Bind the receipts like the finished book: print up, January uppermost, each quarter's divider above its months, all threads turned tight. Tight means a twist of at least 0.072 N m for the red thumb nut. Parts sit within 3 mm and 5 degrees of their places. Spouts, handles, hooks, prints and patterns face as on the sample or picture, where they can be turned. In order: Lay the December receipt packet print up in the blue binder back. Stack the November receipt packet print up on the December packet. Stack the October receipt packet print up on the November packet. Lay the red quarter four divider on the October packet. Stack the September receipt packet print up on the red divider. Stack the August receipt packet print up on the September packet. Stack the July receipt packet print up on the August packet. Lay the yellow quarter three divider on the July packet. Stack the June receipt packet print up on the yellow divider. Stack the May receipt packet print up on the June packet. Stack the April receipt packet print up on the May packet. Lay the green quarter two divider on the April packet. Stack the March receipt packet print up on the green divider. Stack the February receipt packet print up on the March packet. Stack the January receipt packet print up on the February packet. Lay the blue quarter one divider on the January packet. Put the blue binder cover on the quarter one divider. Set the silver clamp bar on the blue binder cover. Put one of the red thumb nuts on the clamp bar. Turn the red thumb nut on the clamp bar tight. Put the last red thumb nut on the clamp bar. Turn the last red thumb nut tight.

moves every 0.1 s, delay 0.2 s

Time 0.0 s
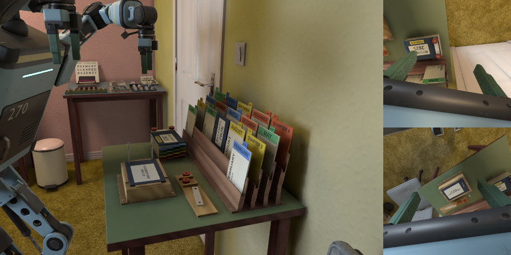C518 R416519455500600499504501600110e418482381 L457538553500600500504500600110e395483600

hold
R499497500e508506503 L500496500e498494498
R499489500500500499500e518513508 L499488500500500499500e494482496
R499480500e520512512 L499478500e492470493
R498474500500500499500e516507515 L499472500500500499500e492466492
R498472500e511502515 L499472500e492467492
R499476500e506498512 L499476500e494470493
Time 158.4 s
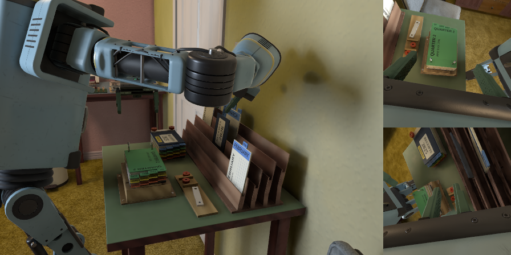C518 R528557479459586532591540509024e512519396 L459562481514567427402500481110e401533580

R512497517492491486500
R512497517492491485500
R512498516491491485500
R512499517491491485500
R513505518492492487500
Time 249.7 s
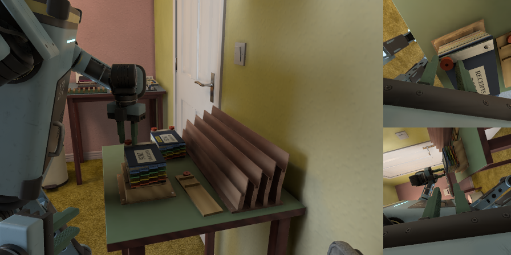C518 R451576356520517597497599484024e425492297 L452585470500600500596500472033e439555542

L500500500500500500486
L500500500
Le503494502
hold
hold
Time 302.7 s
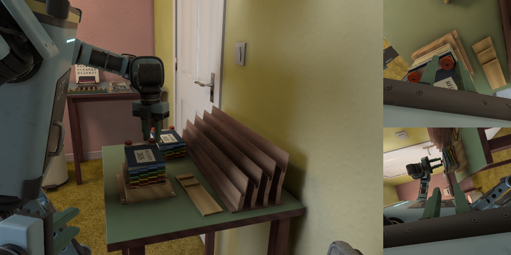C518 R451576356520517597497599484024e425492297 L470585475500600500598499478033e445537548

hold
hold
L500501500500500500478
hold
L500500500
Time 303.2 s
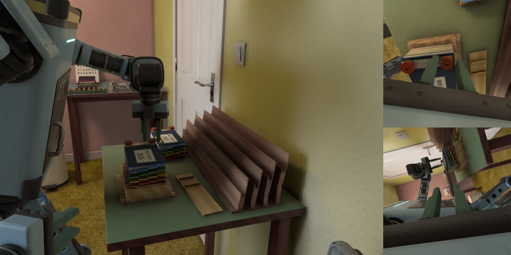C518 R451576356520517597497599484024e425492297 L470585476500600499600500493033e445537549

hold
L500500500500507500500
L500500500500528500500
L500500500501546500500
L500500500501552499500
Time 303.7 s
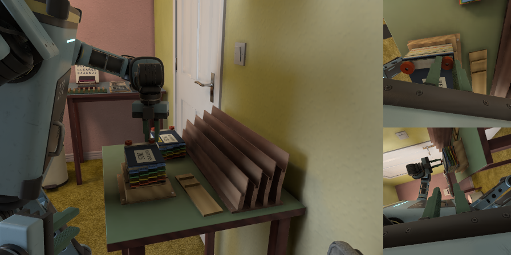C518 R451576356520517597497599484024e425492297 L470585476500600499599500483022e445536549

L500500500500554499500
L500500500500555500500e504486502
L500500500500554500500
L500500500500554499500
L500500500500554499500
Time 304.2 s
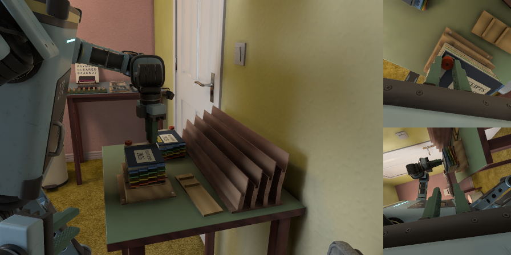C518 R451576356520517597497599484024e425492297 L470585476500600500539500408022e447530549

L500500500500554499500
L500500500500555499500e502488501
L500500500500555499500
L500500500500555500500
L500500500500555500500
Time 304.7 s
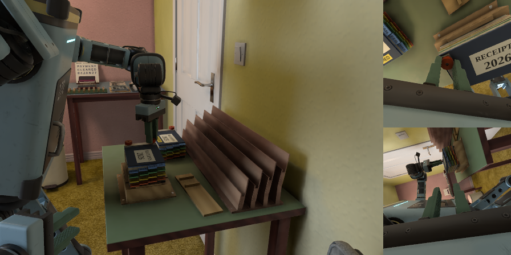C518 R451576356520517597497599484024e425492297 L470585475500600500442500418022e448525550

L500500500500551499500
L500500500500537499500
L500500500500524500500
L500500500500520500500e502494500
L499500500500519499500
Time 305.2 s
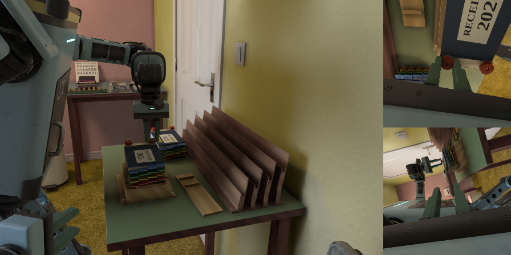C518 R451576356520517597497599484024e425492297 L470585475500600500401500489022e449522550

L499500500500519500500
L499500501500523500500
L499500500500537500500
L499500500501550499500
L499501500501554499500
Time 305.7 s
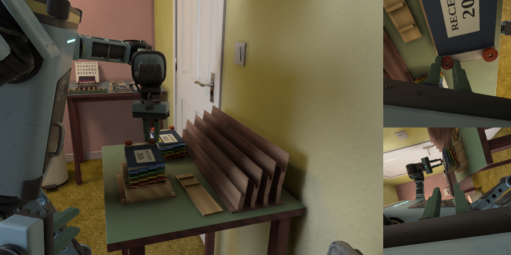C518 R451576356520517597497599484024e425492297 L470585475500600499404500529022e450519550

L500501501500551500500e501490499
L499501501500538500500
L499500500500525500500
L499500500500519500500
L499500500500519500500
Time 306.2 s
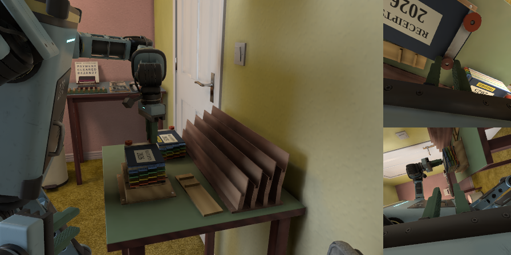C518 R451576356520517597497599484024e425492297 L470585475500600500457501590022e450516549

L499500500500519500500
L499500501500519500500
L499500501500520500500
L499500501500520500500
L499500500500519500500
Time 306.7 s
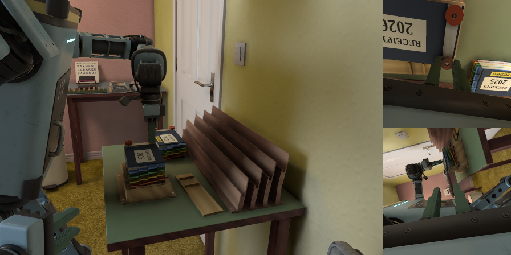C518 R451576356520517597497599484024e425492297 L470585475500600499489501599022e450515549

L499500501501519500500
L500500500500496500500
hold
hold
hold
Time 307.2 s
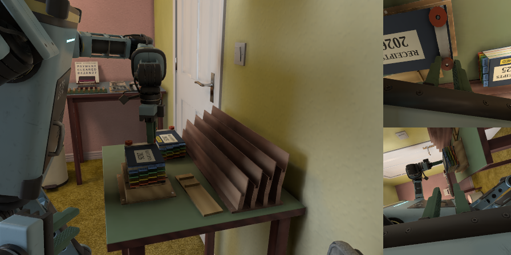C518 R451576356520517597497599484024e425492297 L470585475500600500503500600022e451515549

hold
L500500500500514500500
L500500500500529500500
L500500500500536499500
L500500500500535499500
L500500500500523500500
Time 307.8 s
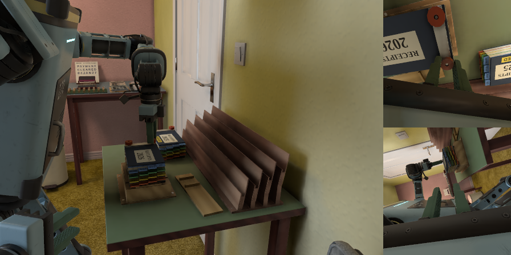C518 R451576356520517597497599484024e425492297 L470586475500600499527501596024e451514549

hold
hold
hold
L500500500500501500527
hold
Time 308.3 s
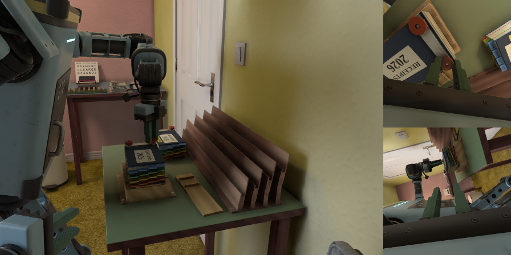C518 R451576356520517597497599484024e425492297 L470586476500600499551500586023e451513549

hold
hold
hold
hold
L500496500500498500500
L500490500500495500500
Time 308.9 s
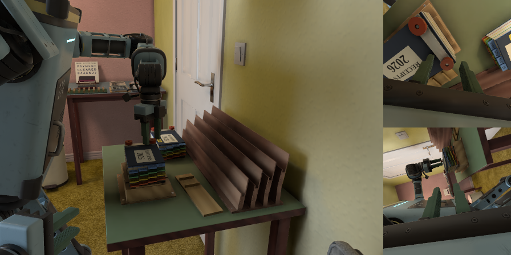C518 R451576356520517597497599484024e425492297 L470586475500600499552500586050e451513549

L500483500500492500500e499488502
L499477501500489500500e498485503
L496472505500487500500e495483507
L490470511500487500500
L486469516500488500500
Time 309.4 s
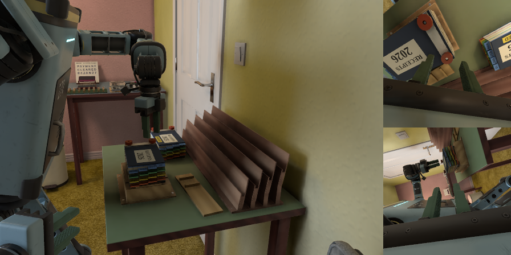C518 R451576356520517597497599484024e425492297 L470577476501600499539500592050e450507551

L485468519500489501500
L486472517500490501500
L489479513500492500500
L494487508500496500500
L498494504
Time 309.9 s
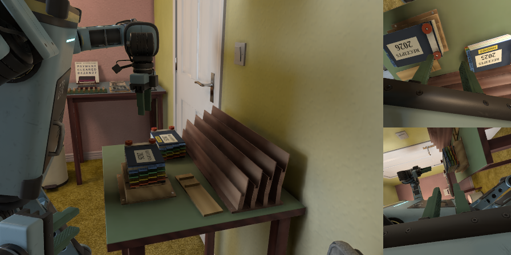C518 R451576356520517597497599484024e425492297 L463560485501600499518501598050e441499560

hold
hold
hold
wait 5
L500500500500499500500
hold
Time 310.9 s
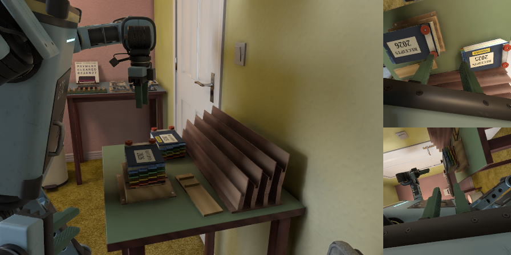C518 R451576356520517597497599484024e425492297 L462558486501600499516501599050e440498561

hold
hold
hold
hold
hold
